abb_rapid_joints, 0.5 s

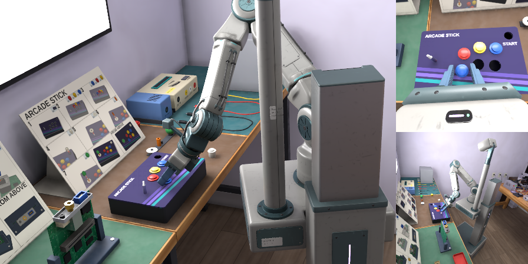R joints -24 49 68 143 -127 55 -61, 152 431 73, 23 58 -78, 93 -37 0, 39. Torso joints 495. Base. Camera -1238 284 867, 90 3 -43, -1 -100 -9
MoveAbsJ [-24.4,49.2,67.9,143.2,-126.9,54.9,-61.3], vmax, fine, tool0;
g_MoveTo 38.7;
Set_torso [495.4];
Set_base [0.0,0.0,0.0];

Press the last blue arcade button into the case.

MoveAbsJ [-23.0,46.5,69.9,142.9,-123.8,52.7,-62.8], vmax, fine, tool0;
